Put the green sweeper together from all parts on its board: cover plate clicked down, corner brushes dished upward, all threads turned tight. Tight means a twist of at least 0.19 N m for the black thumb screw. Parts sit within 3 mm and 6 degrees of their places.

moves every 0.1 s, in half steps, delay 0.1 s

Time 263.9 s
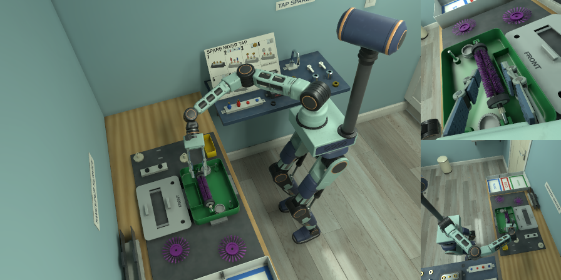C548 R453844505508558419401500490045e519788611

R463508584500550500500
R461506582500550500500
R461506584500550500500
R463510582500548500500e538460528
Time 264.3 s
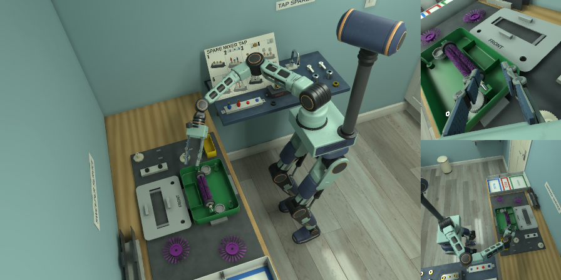C548 R444845524477558422404500529045e532782626

R463516584500546500500e529462518
R466520578500540500500e521468511
R473520560502528500500e512478505
R479520545502520500500
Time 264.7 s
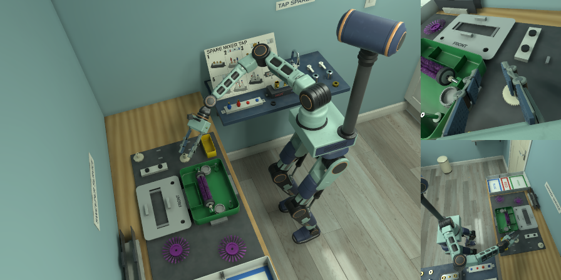C548 R436849541452557434419500559045e539774631

R486520531500512500500
R493514518500506500500
R496506508
hold
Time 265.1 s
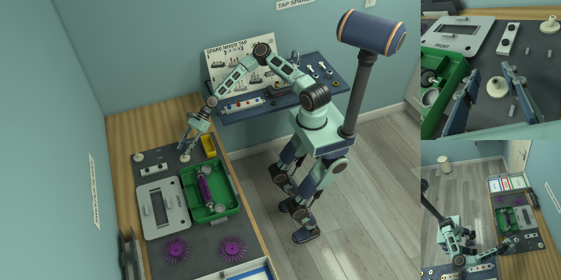C548 R432853549445558439426500567045e540774631

hold
R502514498
R502526498502500498500
R500532500
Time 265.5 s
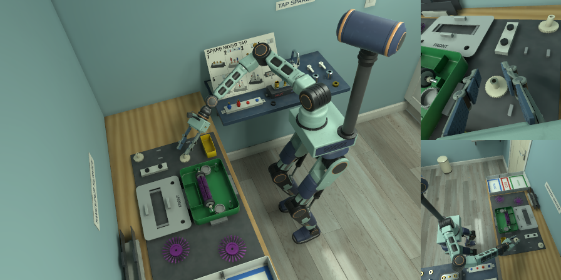C548 R432854549445558440426500567045e540775631

R500532500
R500528502
R500520500
R500510500
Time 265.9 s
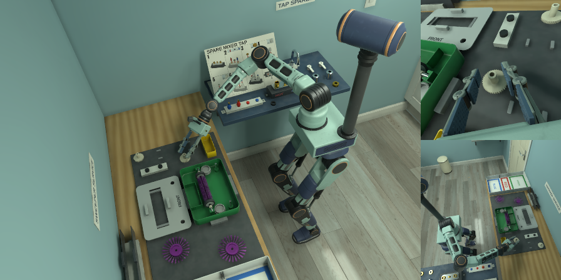C548 R432860549446559440426500567045e538779631

hold
hold
R500498500500500500467
hold
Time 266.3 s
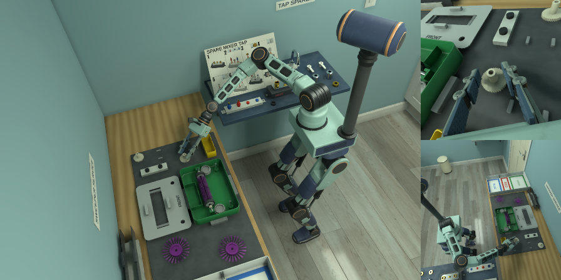C548 R432862549446559440426500567044e538779631

R500500500
hold
hold
hold
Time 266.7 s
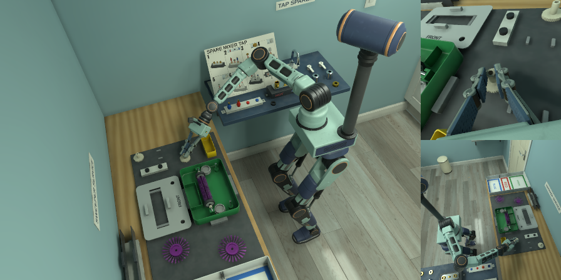C548 R432862549446559440426500567017e538779631

R500500500500500500494
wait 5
R500482500
R500460500
R502434500
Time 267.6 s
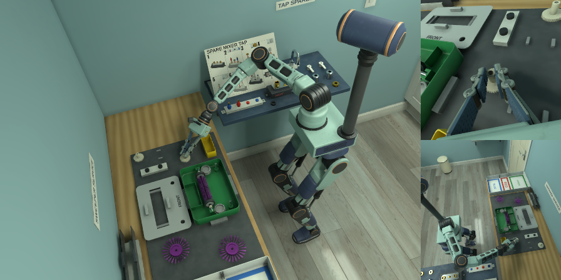C548 R432860549446559440426500567017e538778631

R508420496
R525420487
R547432473
R568456462
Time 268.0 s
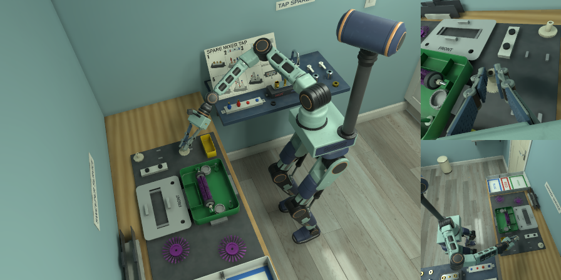C548 R435844548446559440426500567017e541764630

R581480453
R587494451498498500500
R589496449
R587498451e513446475
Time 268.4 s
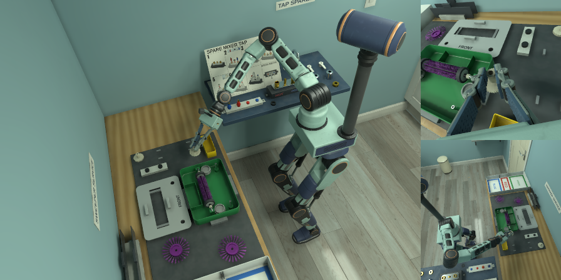C548 R452838539445559440426499567017e547749628

R583502453
R568514460
R549526473
R533526482
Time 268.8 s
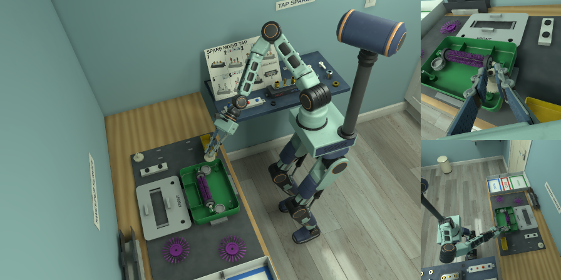C548 R470839529445559440426499567017e548738621

R523520487
hold
R502504498
hold
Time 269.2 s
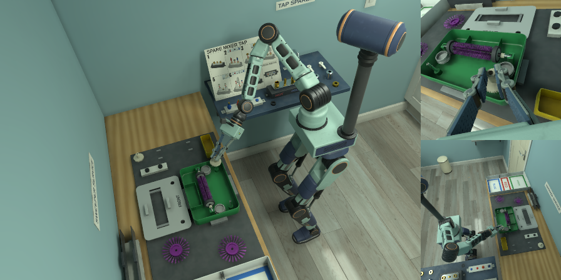C548 R475843526446558440426500567017e546739620

hold
hold
R500502500
R498506498
R498510498
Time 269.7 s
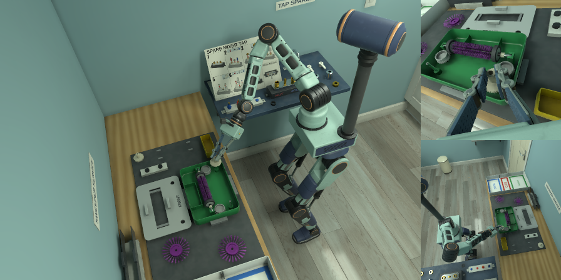C548 R475844526446559440426500567017e545739620

R500510498
R500510500
R500510500
R500510500
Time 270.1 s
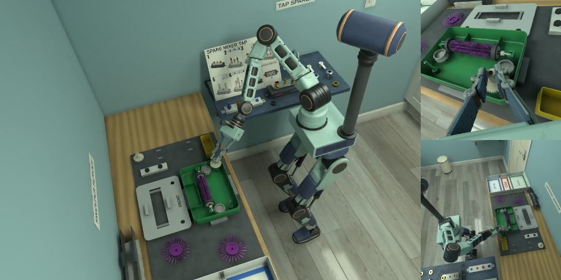C548 R475846526446559440426500567017e544741620

R500510500
R500510500
R500510500
R500510500
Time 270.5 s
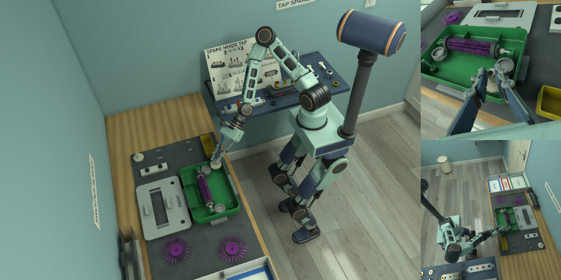C548 R475849526446559440426500567017e542743620

R500510500
R500510500
R500512500
R500510500
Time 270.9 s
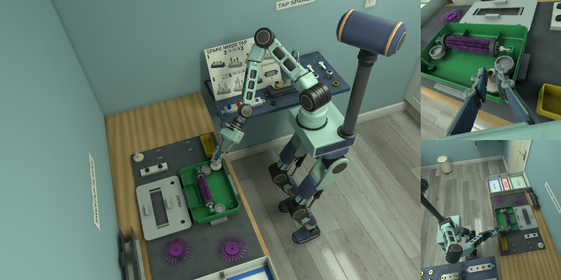C548 R475851526446559440426500567017e541745620

R500510500
R500510500
R500510500
R500510502
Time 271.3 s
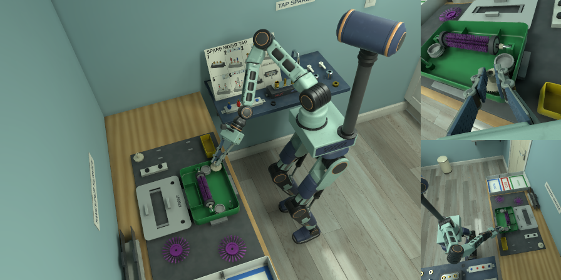C548 R475853526446559440426500567017e540747621

R500510502
R500510500
R500512500
R500510500e492502494
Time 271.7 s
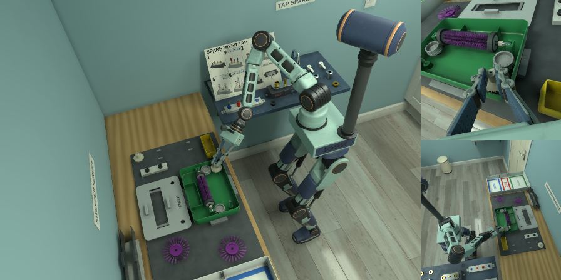C548 R475855526446559440426500567017e539749621

R500508500e492502494
R500506500
hold
hold
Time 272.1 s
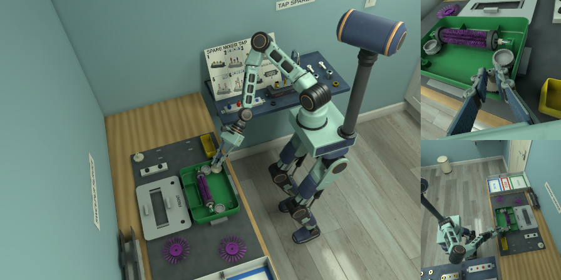C548 R475857526446558440426500567017e537750621

R500502500500500498515
hold
hold
hold
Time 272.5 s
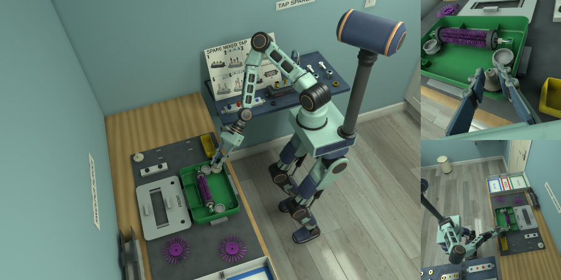C548 R475857526446559440426501567032e537750621

R502490500
R502470500
R496452508502504500540
R489438525502508500540
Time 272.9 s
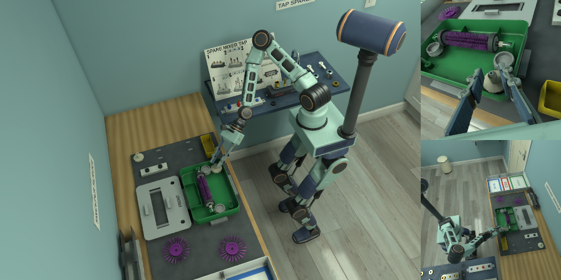C548 R475853526446559440426500567032e539747621

R485448545502516498540
R478480567504526496540
R472504574504532494540
R472512574504534494540e498468468
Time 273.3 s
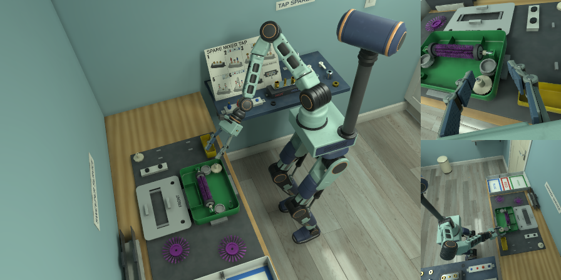C548 R471845537439562450437500578076e547735618

R474514574506534494540e492468462
R474516570506532494540e488476465
R476520565504530494527e486486473
R479522559504526494500e487496483
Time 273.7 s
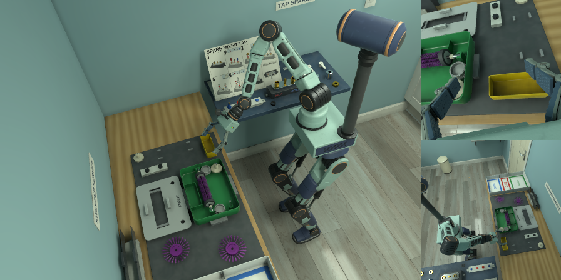C548 R465848553432566468458500591132e546729612

R485522547504518496500e487504491
R488520533502510498500e488508497
R493514520500506498500
R498506508
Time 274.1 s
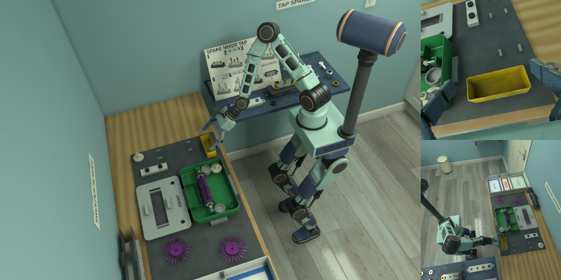C548 R461853562431568477469500595138e544730610

hold
hold
hold
R500512498
R502524498502500500500
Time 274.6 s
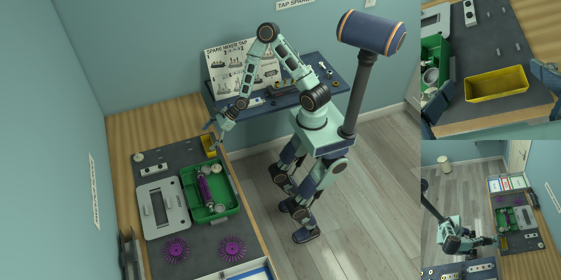C548 R461853562431569478470500595138e543730610

R500530500
R500528500
R500524500
R500518498
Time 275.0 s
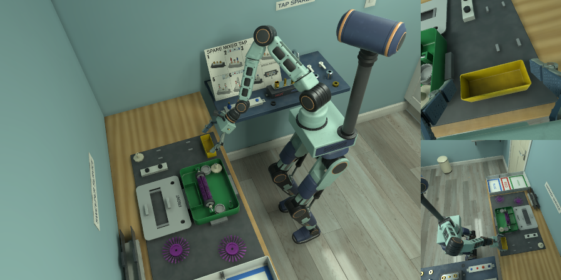C548 R461859562431569478470500595138e540735612

hold
R502502500
hold
R500500500500500498489
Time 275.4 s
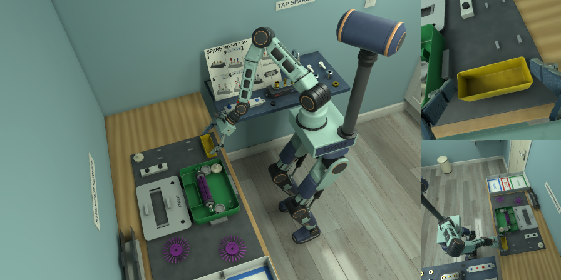C548 R461861562431569478469500595138e538737612

hold
R500500500500500500500
hold
R500502500
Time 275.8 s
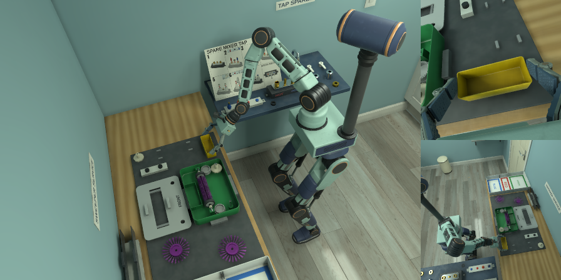C548 R461861562431569478470500595129e538737612

hold
hold
R500482500
R500458498
R498430494
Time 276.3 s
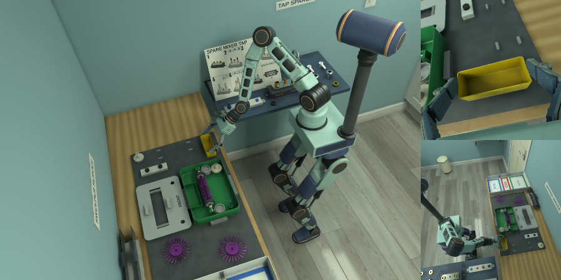C548 R461858562431569478470500595128e539736612

R495416486
R490426457
R484452423e490454422
R476474403e467472414
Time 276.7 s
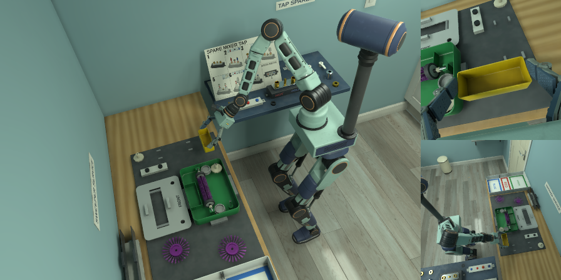C548 R460843555431569478470500595128e547722603

R474486397500500502500e459486414
R476492397e459494416
R476492397
R478494395
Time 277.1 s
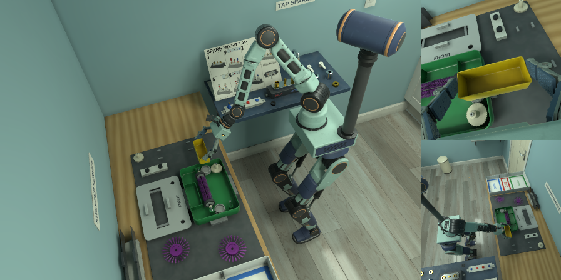C548 R455840533431569478470500595128e539718584

R478496397
R478498397
R476500395
R476504399
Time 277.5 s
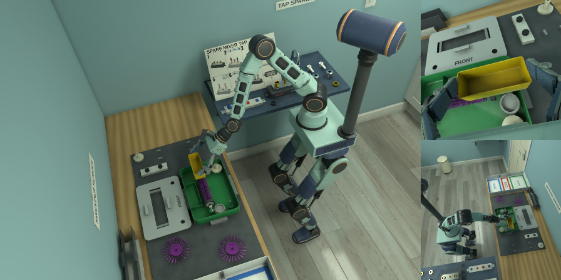C548 R450839510431569478470500595128e532719567

R478508401
R483520415
R486528435
R490528459
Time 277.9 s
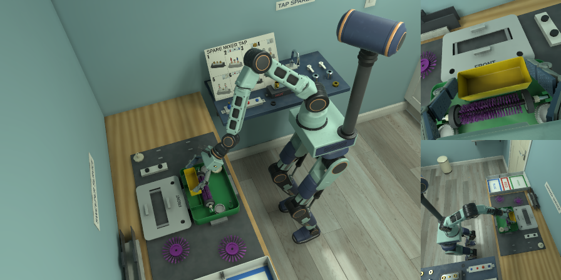C548 R446842490431569478470500595128e527724551

R493522474
R497512486
hold
hold
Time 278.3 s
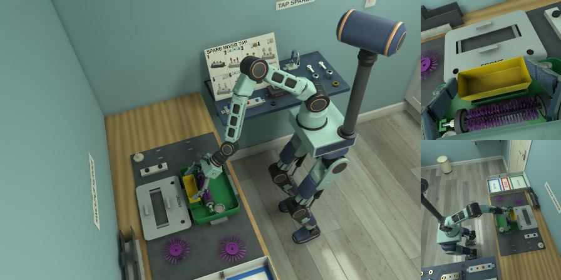C548 R445846485431569478470500595128e523729547

hold
hold
R498502500
R498504500
R498508502
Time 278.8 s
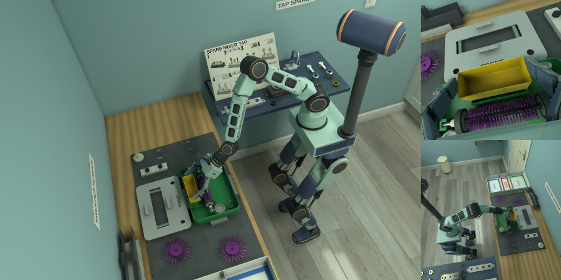C548 R445846485431569478469500595128e523730547

R500510500
R500512500
R500512500
R500510500
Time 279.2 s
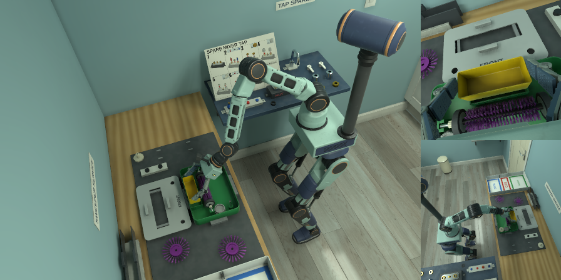C548 R445848485431569478469500595128e521731547

R500510500
R500510500
R500512500
R500512500
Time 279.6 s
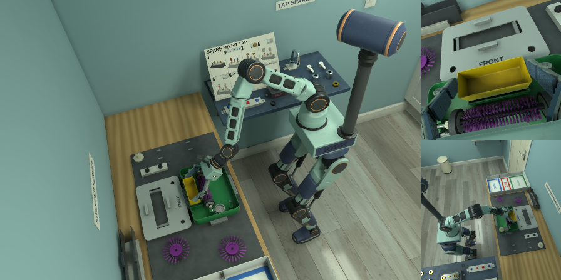C548 R445851485431569478469500595128e520733547

R500510500
R500510500
R500510500
R500512500
